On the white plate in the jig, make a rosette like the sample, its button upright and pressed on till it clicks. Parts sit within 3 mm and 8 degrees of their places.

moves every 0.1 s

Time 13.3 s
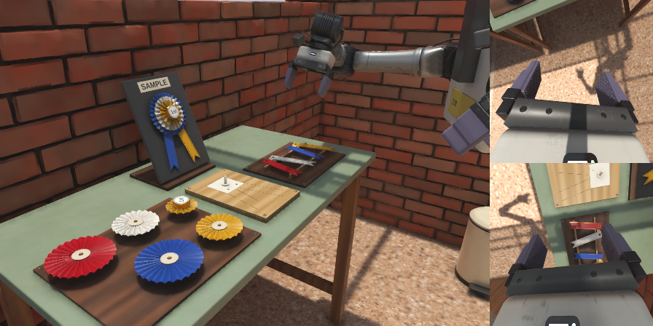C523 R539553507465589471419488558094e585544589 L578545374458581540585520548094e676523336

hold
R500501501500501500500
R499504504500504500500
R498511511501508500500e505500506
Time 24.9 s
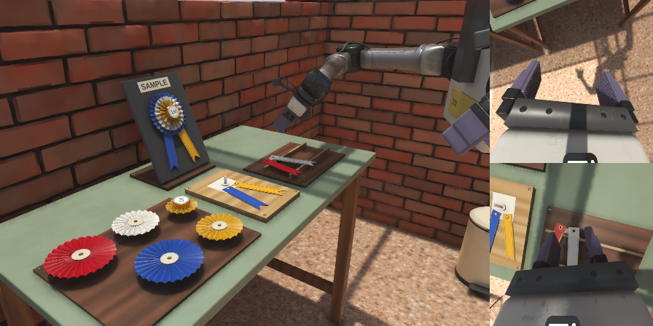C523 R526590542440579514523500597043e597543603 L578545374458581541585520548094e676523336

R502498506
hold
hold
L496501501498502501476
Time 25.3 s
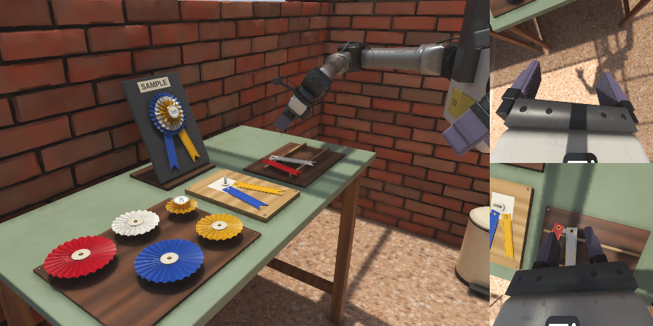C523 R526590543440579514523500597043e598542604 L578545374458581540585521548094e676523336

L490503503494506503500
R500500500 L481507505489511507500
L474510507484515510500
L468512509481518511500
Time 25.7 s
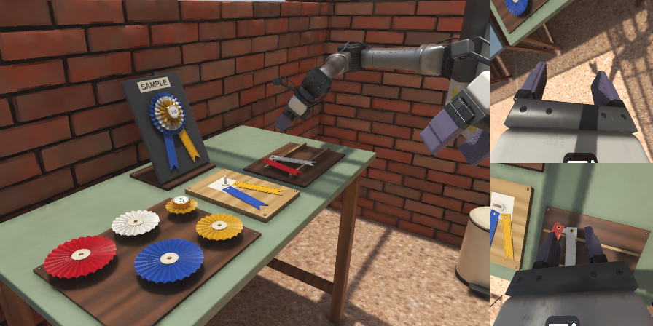C523 R526590543440579514523500597043e598542604 L569549376456583533589537527071e668522333

L466511509480519511500
L466511509479520511500e456504490
L466512509478520510500e455507491
L467512509478521509500
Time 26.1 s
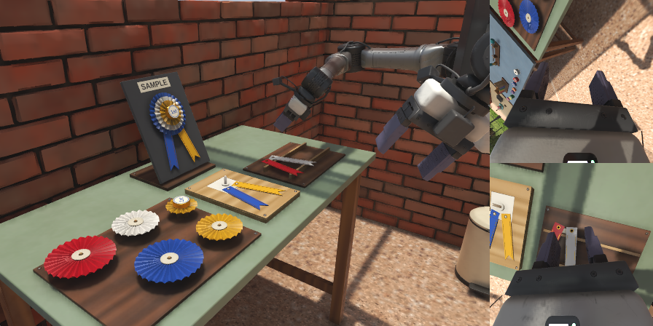C523 R526590543440579514523500597043e598542604 L555554380451585520584552486070e649523328

L468511509478521509500
L469511508477520509500
L469512509477520508500
L469512509477521507500
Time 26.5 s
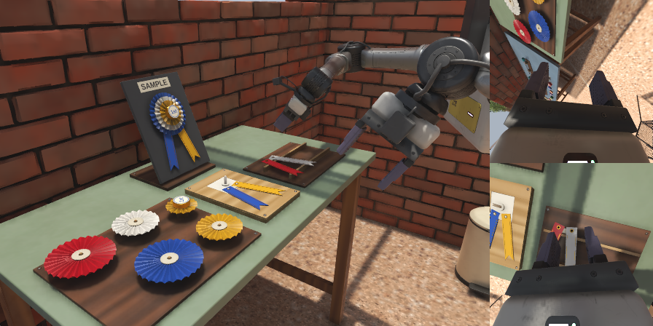C523 R526590543440579514523500597043e598542604 L541559384445583508567550445070e631527327

L469511508477521507500
L470511507477520506500
L471511508477520506500
L471511508476520506500
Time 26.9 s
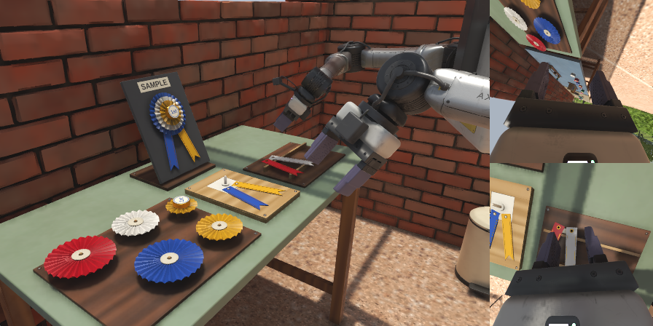C523 R526590543440579514523500597043e598542604 L529564387439579498541530414070e615533329

L472511508476520505500
L472511508476520505500
L472511508476520505500
L472511508476520505500
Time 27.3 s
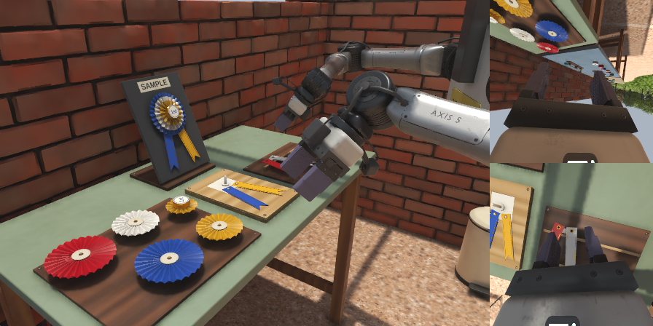C523 R526590543440579514523500597043e598542604 L517568390431572490512499401070e603541333

L473511508476519505500
L473511508475519505500e480512510
L473511508475519505500e481509510
L474510508475519505500
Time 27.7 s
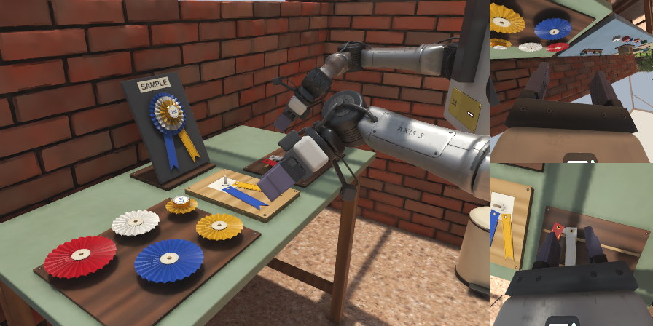C523 R526590543440579514523500597043e598542604 L505573394423563486486463408070e594546337

L474510508475519505500
L474511509475519505500
L475511509474518505500
L475510508474517505500
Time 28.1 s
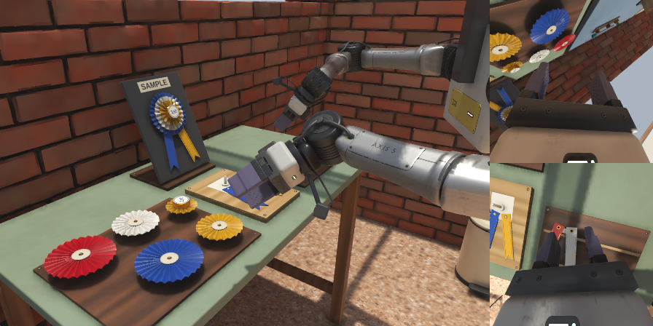C523 R526590543440579514523500597043e598542604 L495577397416553487470435430070e588551342

L475510508474518505500
L475510509474518506500
L476510508475517506500
L478510508476516506500
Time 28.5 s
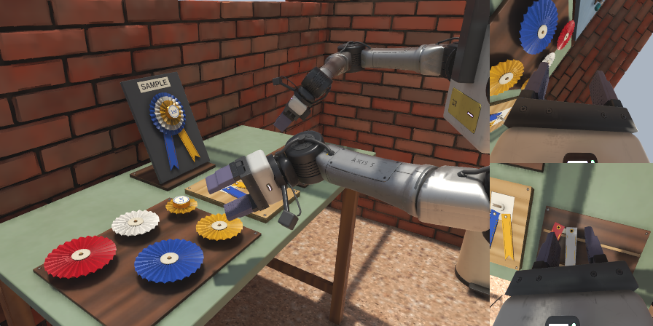C523 R526590543440579514523500597043e598542604 L483582401409541492463411474070e583554346

L480509508478514505500
L485506506484510504500
L491504504490507503500
L496502501
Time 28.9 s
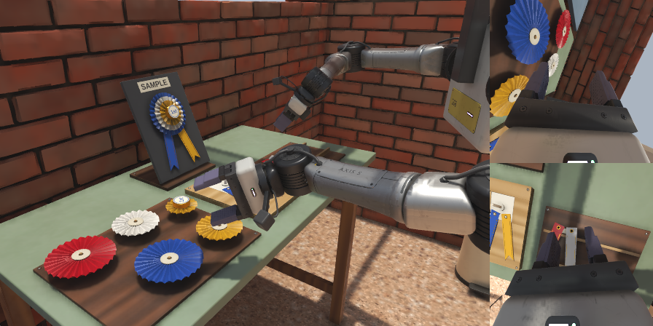C523 R526590543440579514523500597043e598542604 L478584403406534497466406499070e580556349

hold
hold
hold
L500505499
L501512499
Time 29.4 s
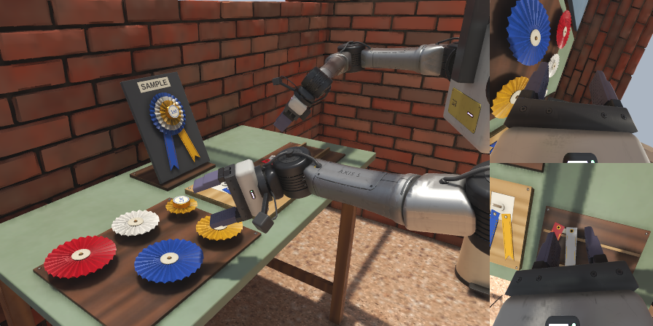C523 R526590543440579514523500597043e598542604 L478586403406534497466406499070e580557349

L501523499e499504502
L501531499e498507504
L500536498e500515505
L501537498e500518506
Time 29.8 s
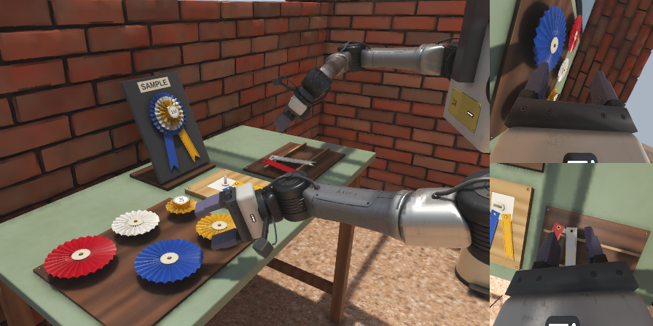C523 R526590543440579514523500597043e598542604 L478599402406534497466406498070e579560350

L499532498e499514506
L495525498
L491515499
L488508499
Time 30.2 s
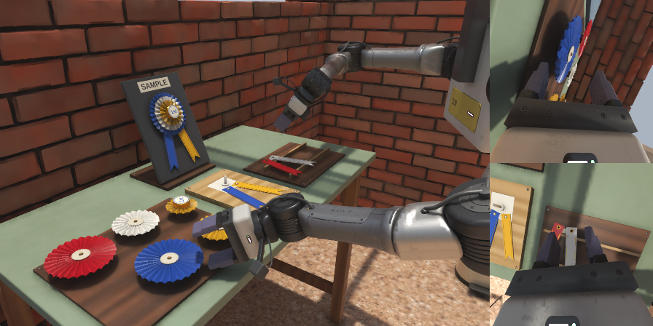C523 R526590543440579514523500597043e598542604 L476608402406534497466406498070e578565353

L488504500
L490502499
L494500500
L498500500
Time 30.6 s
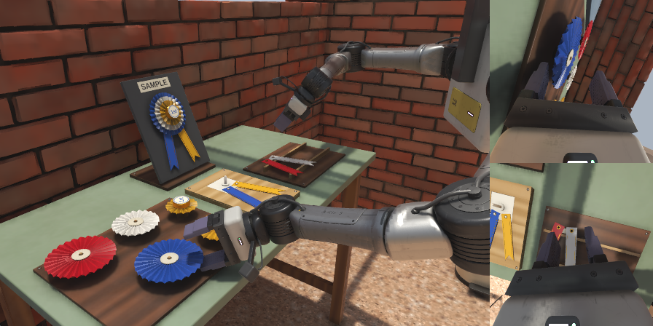C523 R526590543440579514523500597043e598542604 L472609402406534497466406498070e576567355

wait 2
L500500500500500500460
L500500500500500500460
L500500500500500500460
hold
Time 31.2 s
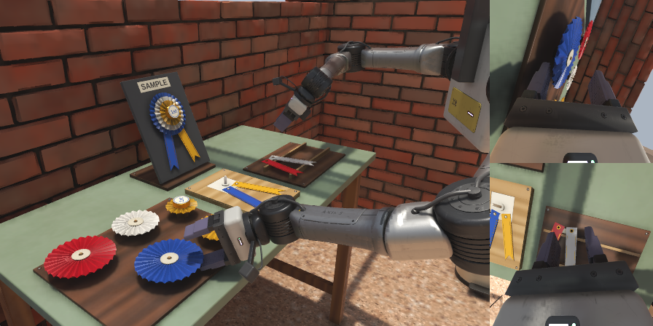C523 R526590543440579514523500597043e598542604 L472609402406534497466406498061e576567355

L500500500500500500460
L500500500500500500460
L500500500500500500460
L500500500500500500468
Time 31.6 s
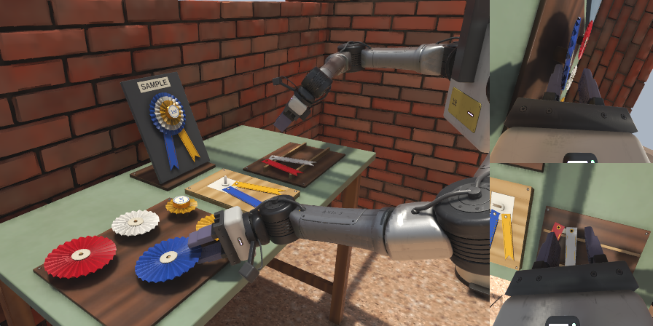C523 R526590543440579514523500597043e598542604 L472609402406534497466406498025e576567355

hold
hold
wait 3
L500500500500500500497
L500496500
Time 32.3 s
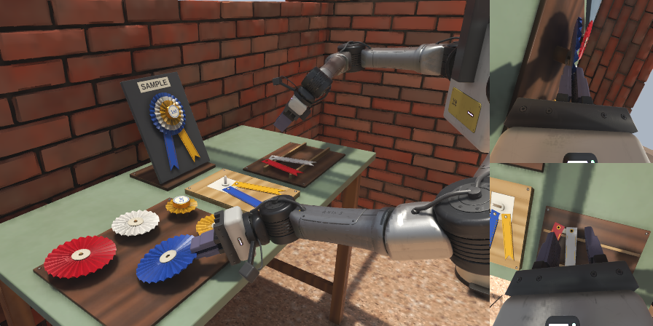C523 R526590543440579514523500597043e598542604 L472609402406534497466406498005e576567355

L500490500
L501483504500500500506
L503478512
L505476524500501500500
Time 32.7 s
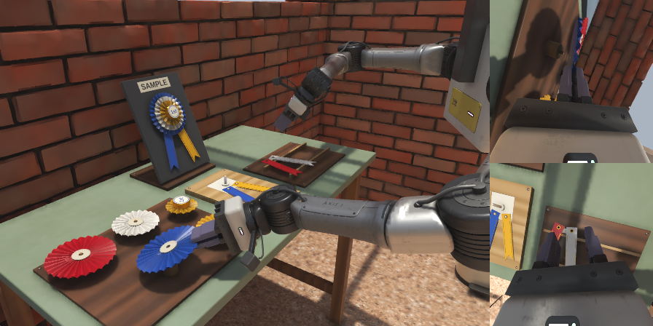C523 R526590543440579514523500597043e598542604 L472604403406534497466406498005e576564355

L508476537500503500500
L511482547500506501500
L513491553500510502500e489502512
L514499555500513502500e489504513
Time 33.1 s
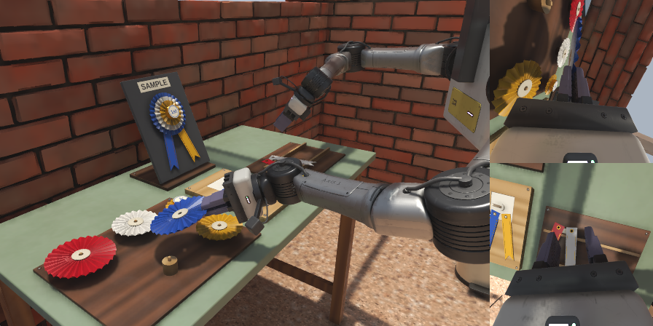C523 R526590543440579514523500597043e598542604 L477595422406533505467406501005e572564358

L514500556500514502500
L514500557501515501500
L514501557501515501500
L515501556501514502500
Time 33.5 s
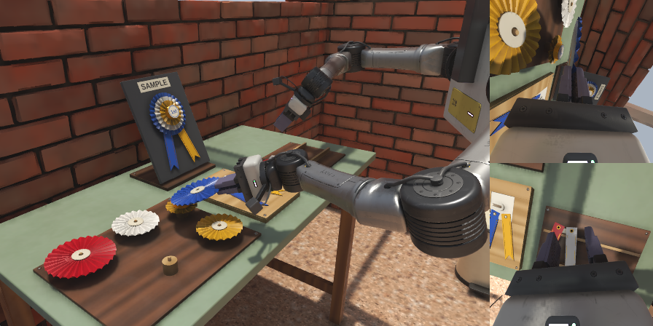C523 R526590543440579514523500597043e598542604 L482595443408531522470405507005e567567366

L515501556501514502500e487507522
L515500556501514502500e486505524
L514499555500514502500e486505525
L514501553500514502500e487506526
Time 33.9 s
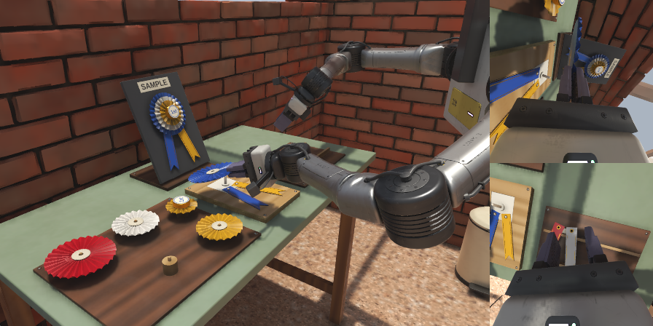C523 R526590543440579514523500597043e598542604 L489596469414528543475404512005e561570376

L513500550500513502500
L511500540501510501500
L508500527501507500500
L504500514500504500500
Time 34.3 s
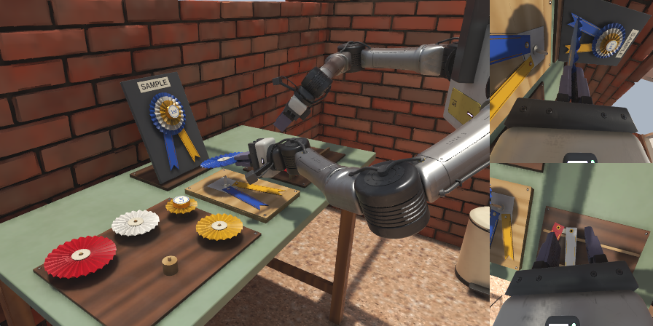C523 R526590543440579514523500597043e598542604 L494596487421526556478403515005e558572385

L502500505
hold
hold
hold
L499505499
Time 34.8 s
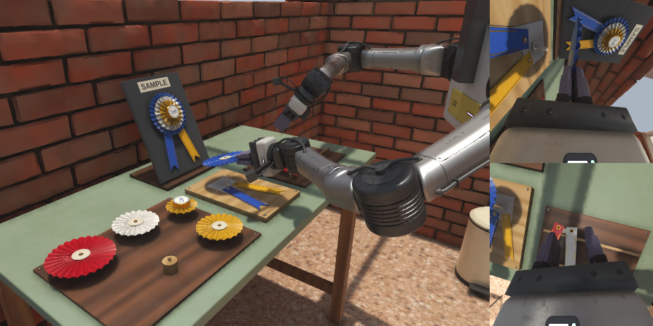C523 R526590543440579514523500597043e598542604 L494596488422526557479404515005e557572386

L499512499
L500519499
L500524499
L500522499
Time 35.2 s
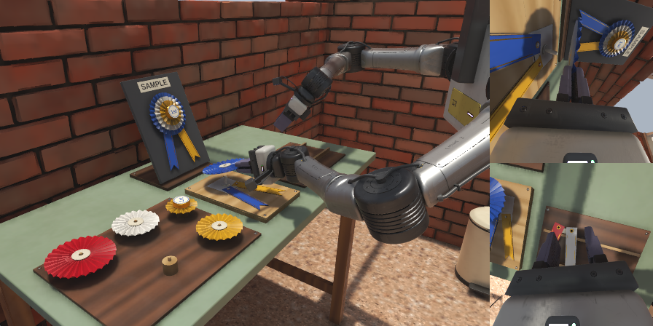C523 R526590543440579514523500597043e598542604 L494602488422526557479404515005e559577386

L500516499
L500507500
L500503500
hold
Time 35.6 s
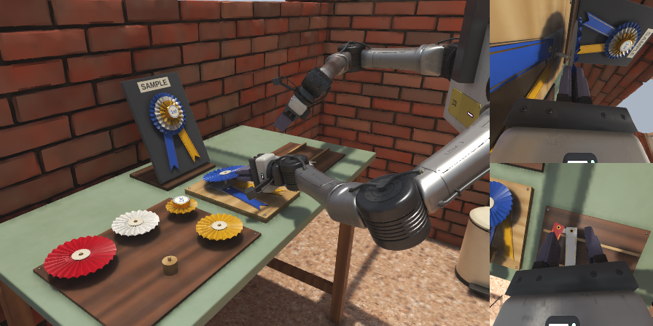C523 R526590543440579514523500597043e598542604 L494607487422526557479404515005e560580387

hold
L499502500
L499504501
L500505501
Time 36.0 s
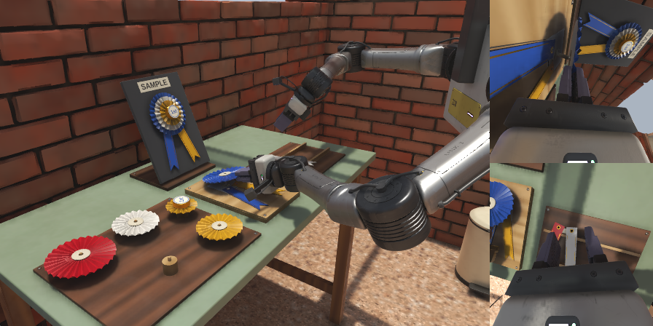C523 R526590543440579514523500597043e598542604 L494608488422526557479404515005e560580387

L500505501
L500506500
L500506500
hold
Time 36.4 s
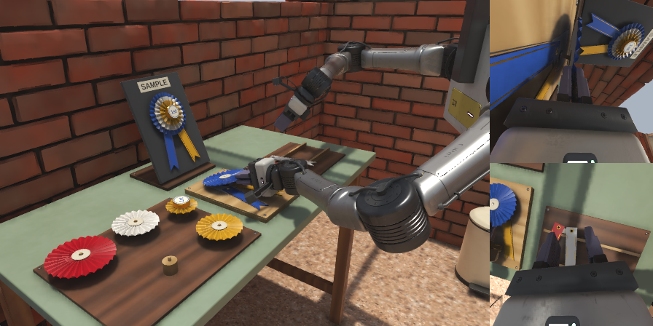C523 R526590543440579514523500597043e598542604 L494611488422526557479403515005e561582388

hold
hold
L500501500500500500540
hold
hold
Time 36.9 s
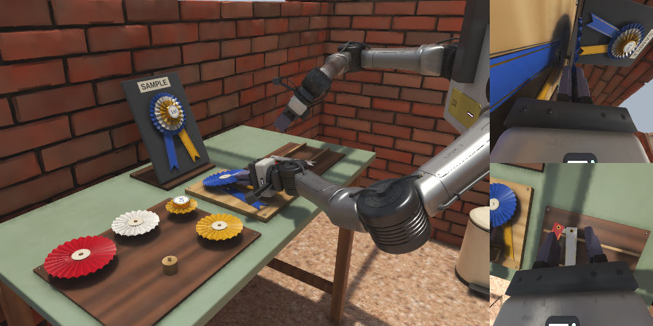C523 R526590543440579514523500597043e598542604 L494611488422526557479403515005e561583388

hold
hold
hold
hold
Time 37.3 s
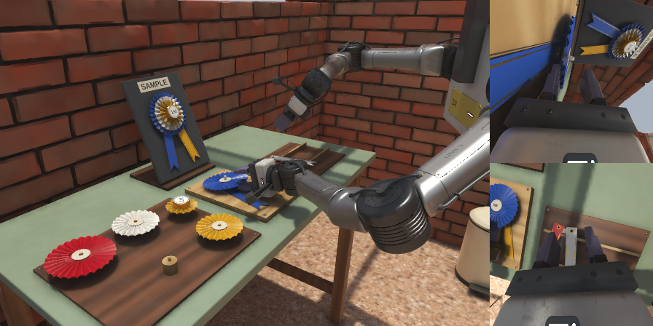C523 R526590543440579514523500597043e598542604 L494611488422526557479403515040e561582388

hold
hold
hold
L502500498
L506500496
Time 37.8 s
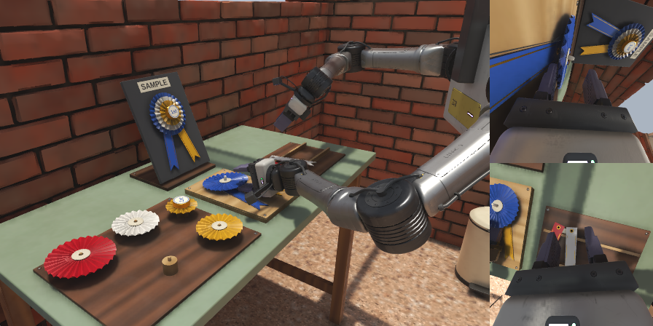C523 R526590543440579514523500597043e598542604 L494611488422526557479403515045e561582388

L510500493
L513499491e505497488
L512494491e503494488
L509486493e500490489
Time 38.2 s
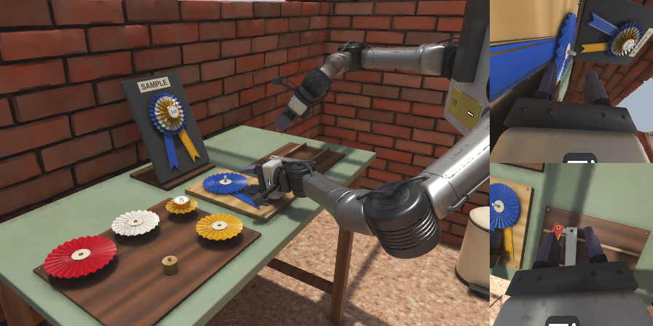C523 R526589543440579514523500597043e598542604 L498610485422526557479403515045e563581383

L505482497
L502483498
L501490499
L501496500
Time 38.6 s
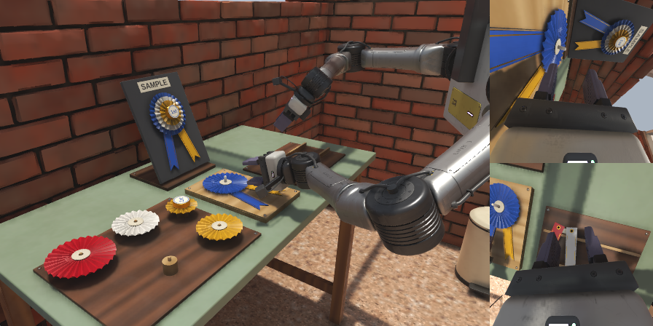C523 R526590543440579514523500597043e598542604 L500604483422526557479403515045e562578381

hold
hold
hold
L495498496500499500529
L489496490500496499500
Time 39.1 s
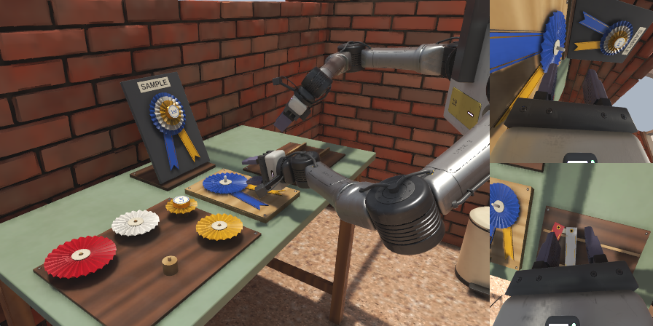C523 R526590543440579514523500597043e598542604 L499603482421526556479403515045e562577380

L479492482499493498500
L470489474499490497500
L464487468499487497500
L461486466499486496500
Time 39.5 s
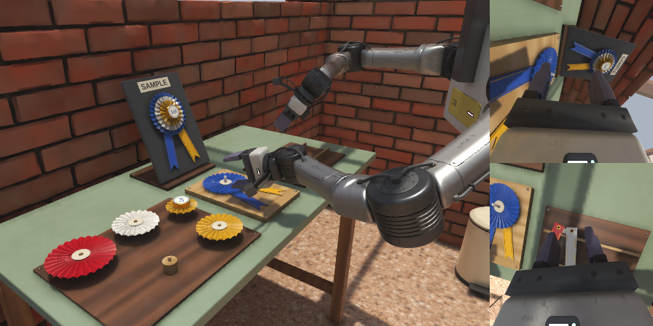C523 R526590543440579514523500597043e598542604 L488599473415530544473404513064e561573379

L460485465499485496500
L460485464499485496500e492480500
L460485465499486496500
L460485464498486496500
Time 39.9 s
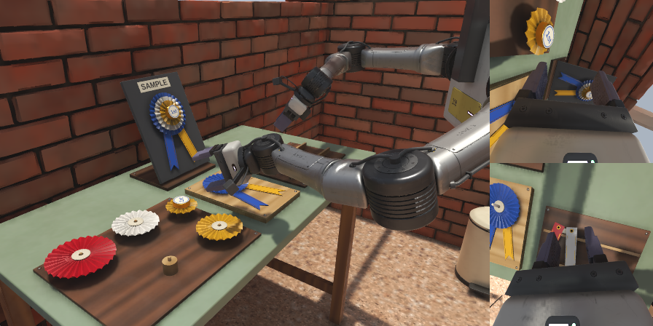C523 R526590543440579514523500597043e598542604 L469592456410536523465407507074e558565379

L461485465498485496500
L462485466499485496500
L464486468499486496500
L468488471499488496500
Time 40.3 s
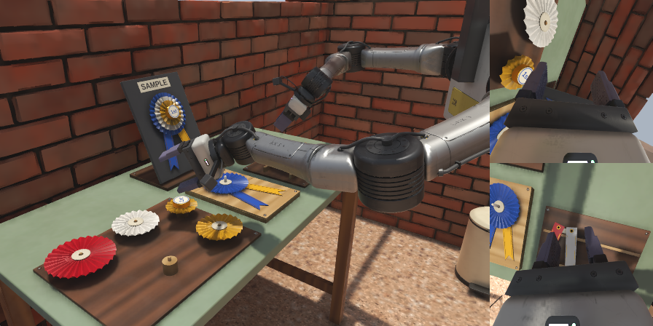C523 R526590543440579514523500597043e598542604 L453586442409542504458409501074e554559383

L477491478499491497500
L486495487499495499500
L494498494
L499500498500499500500
